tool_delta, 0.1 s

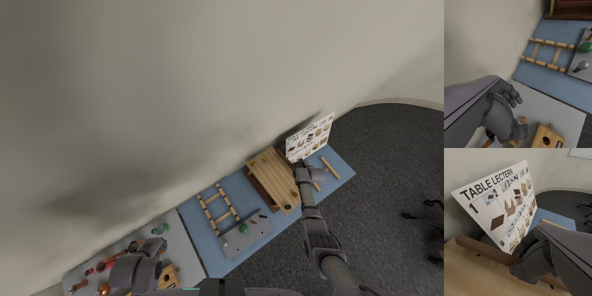R 444 896 258, -41 90 17, 80 26 54, 10, tips 15 33 124, 21 58 126, 5 58 125, -12 42 56, -28 39 51. L -263 770 -178, 3 85 -53, 1 -53 -85, 42, tips 15 -19 124, 23 -75 126, 5 -75 125, -11 -40 66, -27 -37 59. Base. Head 0 67. Camera 1074, 0 92 39, 100 0 0

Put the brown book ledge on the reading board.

R498500505499500500490t503522492i499485494m500491496r500500500l500500500 L500500500500500500499t500500500i500500500m500499501r500500500l500500500 B500500500 E501500
